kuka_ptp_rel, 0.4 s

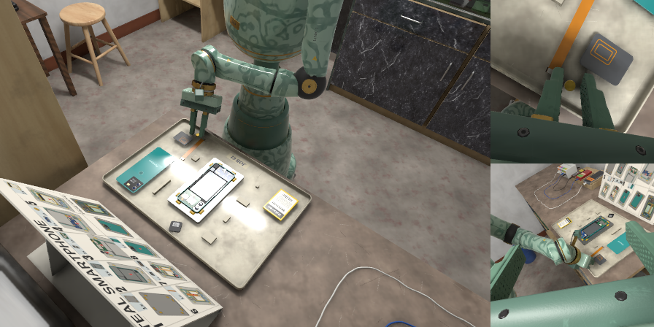R joints 50 45 -34 118 -88 70 -47, 405 -70 436, 4 95 -30, 99 -7 -10, 110. L joints 11 22 -42 106 34 -116 -57, 385 210 23, 34 30 -89, 67 -74 0, 20. Torso joints 452. Camera 662 890 748, -36 -53 -77, -86 50 6

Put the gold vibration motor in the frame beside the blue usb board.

L: PTP_REL {A1 0.03, A2 0.03, A3 -0.32, A4 -0.50, A5 -0.39, A6 0.70, A7 -0.02}
